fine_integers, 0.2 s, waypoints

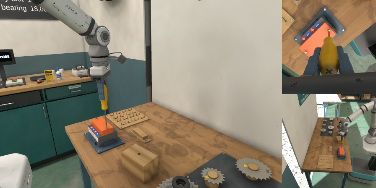R 452 233 230, -1 2 -100, -48 -88 -1, 27. Camera 319 -433 446, 39 87 -31, 91 -42 -3
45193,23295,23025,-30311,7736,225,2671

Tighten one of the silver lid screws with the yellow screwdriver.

45215,23314,22823,-27043,15659,161,15
